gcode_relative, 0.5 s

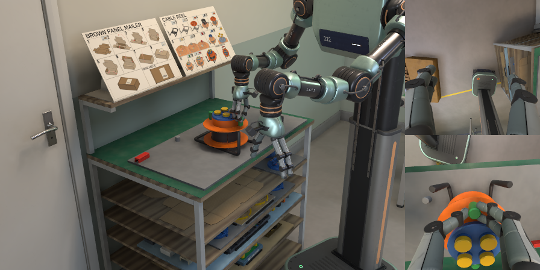R 341 -333 153, 5 4 -100, 94 33 6, 10, tips 0 -13 145, 12 15 146, -12 14 146. L 657 237 269, 0 0 -100, 0 -100 0, 126, tips 0 75 145, 12 -74 147, -12 -74 147. Base. Camera 1397 1113 853, -47 -79 -40, -85 52 -4

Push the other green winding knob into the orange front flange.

T1 G91 G1 X-1.1 Y-0.3 Z-7.6 A0.0 B0.0 C0.0 S0.0
T1 M100 (thumb) 0.0 6.2 -4.8
T1 M100 (index) 0.0 -6.6 -4.6
T1 M100 (middle) 0.0 -5.9 -3.9
